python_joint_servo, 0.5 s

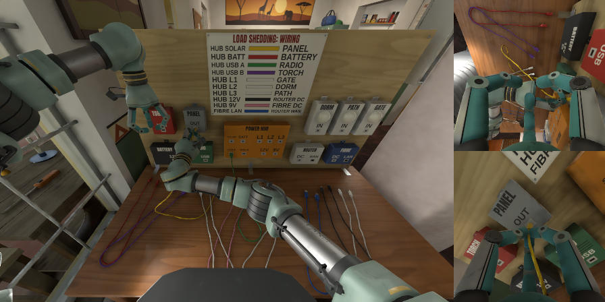R joints 67 -13 -81 68 -2 -98 -73, 686 148 283, 99 -6 10, 9 -17 -98, 0, tips 0 -10 144, 8 4 143, -5 3 143. L joints 116 32 -99 65 155 -131 -69, 579 260 359, 0 0 -100, 86 50 0, 26, tips 0 21 133, 18 -10 133, -18 -10 132. Torso joints 358. Base. Head 0 36. Camera 113 3 609, 81 0 -59, 0 -100 0
right.servo_j([1.173, -0.227, -1.405, 1.189, -0.033, -1.707, -1.281])
right.gripper.move(0.000)
right.move_thumb(0.000, -0.010, 0.144)
right.move_index(0.008, 0.004, 0.143)
right.move_middle(-0.005, 0.003, 0.143)
left.servo_j([2.025, 0.554, -1.721, 1.134, 2.709, -2.281, -1.198])
left.gripper.move(0.026)
left.move_thumb(0.000, 0.021, 0.133)
left.move_index(0.018, -0.010, 0.133)
left.move_middle(-0.018, -0.010, 0.132)
torso.move(0.358)
base.move(0.000, 0.000, 0.000)
head.move(0.001, 0.628)

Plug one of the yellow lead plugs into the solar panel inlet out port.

right.servo_j([1.197, -0.238, -1.417, 1.108, -0.039, -1.640, -1.270])
right.move_thumb(0.000, 0.000, 0.139)
right.move_index(-0.007, -0.004, 0.134)
right.move_middle(0.008, -0.005, 0.134)
left.servo_j([2.019, 0.546, -1.720, 1.117, 2.707, -2.283, -1.206])
left.move_index(0.018, -0.010, 0.132)
